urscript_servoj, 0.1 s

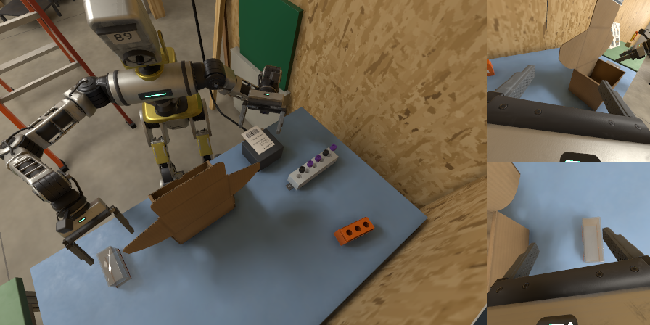R joints 91 43 -73 90 -102 68 15, 601 -157 979, 57 33 -75, 52 -85 3, 110. L joints -5 45 58 140 -89 72 -3, 358 326 1067, 89 -43 -15, -44 -90 -2, 110. Torso joints 285. Base. Camera 811 179 1656, -49 10 -86, 21 98 -1
servoj([1.5839, 0.7518, -1.2664, 1.5682, -1.7743, 1.1942, 0.2694]) # right
rq_move(0) # right
servoj([-0.0812, 0.7899, 1.0056, 2.4517, -1.5514, 1.2533, -0.0520]) # left
rq_move(0) # left
set_torso([0.285])
set_base([0.000, 0.000, 0.0000])

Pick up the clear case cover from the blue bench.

servoj([1.6469, 0.7630, -1.3853, 1.4857, -1.7187, 1.1979, 0.2958]) # right
servoj([-0.0779, 0.7964, 1.0076, 2.4504, -1.5487, 1.2543, -0.0463]) # left
set_torso([0.283])
